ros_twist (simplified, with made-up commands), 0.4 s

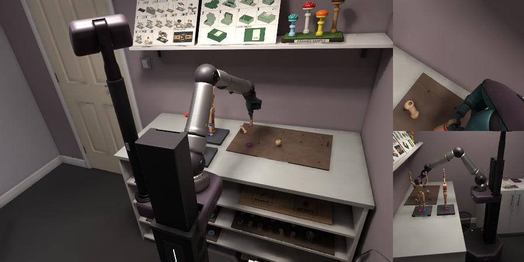R 695 -96 164, -1 0 -100, 99 -11 -1, 0, tips 15 37 124, 16 55 126, 7 44 64, -10 42 57, -22 41 52. Base. Camera -644 -399 859, 77 39 -50, 39 -91 -10

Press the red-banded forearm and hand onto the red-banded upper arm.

twist: {linear: {x: 0.048, y: 0.111, z: -0.006}, angular: {x: 0.00, y: -0.01, z: 0.02}}
gripper: {position: 0.000}
thumb: {thumb_x: 0.000, thumb_y: 0.000, thumb_z: 0.000}
index: {index_x: 0.000, index_y: 0.000, index_z: 0.000}
middle: {middle_x: 0.000, middle_y: 0.000, middle_z: 0.000}
ring: {ring_x: 0.000, ring_y: 0.000, ring_z: 0.000}
little: {little_x: 0.000, little_y: 0.000, little_z: 0.000}
cmd_vel: {linear: {x: 0.000, y: 0.000}, angular: {z: 0.000}}
